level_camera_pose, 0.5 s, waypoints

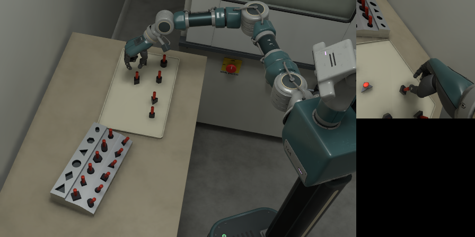R -37 1302 1252, -1 100 0, -96 -1 -27, 11, tips 15 28 125, 15 65 126, 7 44 74, -10 40 66, -22 39 60. Base. Camera 2213, 8 79 61, 100 -10 0
R491826563499600500404499473011t500500500i500500500m500500500r500500500l500500500 B500500500

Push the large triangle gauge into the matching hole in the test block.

R499831595499600500406499466011m500499500
